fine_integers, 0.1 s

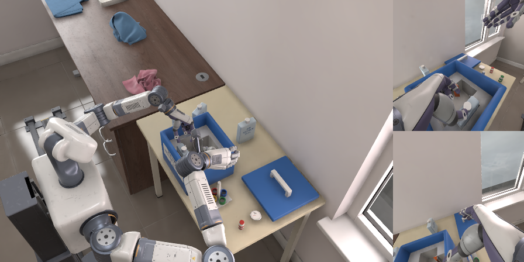R 575 -63 362, 40 63 -66, 85 -53 1, 96, tips 15 -12 123, 21 106 124, 4 106 125, -13 107 122, -28 104 102. L 536 150 213, -23 -47 -85, -90 44 0, 25, tips 15 -19 124, 15 -75 126, 6 -43 74, -10 -41 65, -22 -39 59. Base. Camera 62 -807 1557, 31 56 -77, 87 -49 -1
57514,-6284,36226,-22313,-12390,-10099,9600,1494,-1202,12307,2112,10564,12424,394,10633,12532,-1255,10668,12163,-2814,10436,10223,53634,14973,21296,14012,-22425,4005,2499,1512,-1906,12417,1542,-7479,12558,582,-4330,7446,-997,-4073,6521,-2162,-3879,5947,0,0,0

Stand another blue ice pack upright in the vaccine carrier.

57542,-6278,36208,-22313,-12390,-10093,9600,1492,-1200,12307,2112,10562,12425,393,10631,12533,-1256,10666,12164,-2814,10434,10224,56962,18297,22684,14954,-23494,3124,2563,1524,-1845,12417,1532,-7509,12555,574,-4332,7460,-1000,-4043,6523,-2077,-3945,5972,-1,-20,1
